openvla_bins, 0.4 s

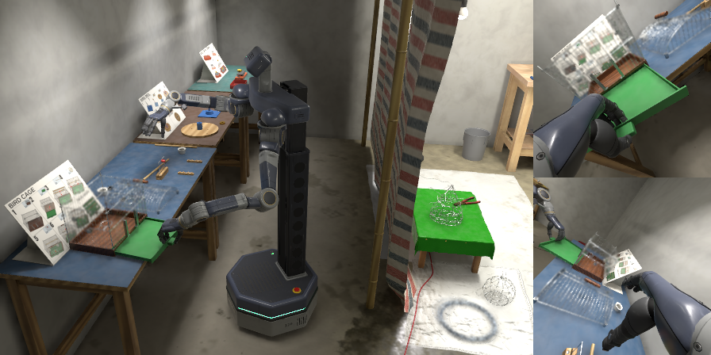R -575 -223 2460, -18 98 8, -41 0 -91, 96, tips 15 -12 123, 21 106 124, 4 106 125, -13 107 122, -28 104 102. L -402 261 2004, -16 81 56, 94 31 -17, 22, tips 14 -28 124, 21 -65 126, 4 -66 125, -13 -67 121, -28 -61 109. Base. Camera 1185, -1 -89 -46

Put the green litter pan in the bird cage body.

128 128 128 128 128 128 255 128 128 128 128 128 128 128 128 128 128 128 128 128 128 128 125 125 132 129 124 126 19 130 128 128 128 128 128 128 128 128 128 128 128 128 128 128 128 128 128
